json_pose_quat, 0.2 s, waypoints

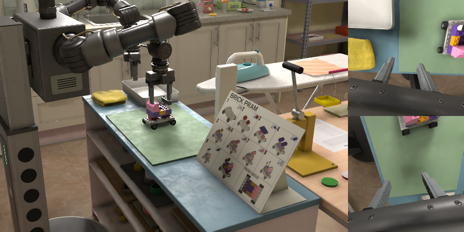R 423 -193 192, 0 1 -100, 100 1 1, 70. L 466 145 193, 0 0 -100, -25 -97 0, 51. Base. Camera -427 -1751 842, 47 80 -38, 86 -51 0
{"right": {"position": [0.423, -0.193, 0.192], "rotation": [0.000, -0.703, -0.712, -0.004], "gripper": 0.070}, "left": {"position": [0.466, 0.145, 0.193], "rotation": [0.002, 0.992, -0.125, 0.001], "gripper": 0.051}, "base": [0.000, 0.000, 0.000]}

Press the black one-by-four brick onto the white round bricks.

{"right": {"position": [0.415, -0.203, 0.192], "rotation": [0.001, -0.703, -0.712, 0.000]}, "left": {"position": [0.467, 0.146, 0.192], "rotation": [0.003, 0.992, -0.126, 0.001]}}
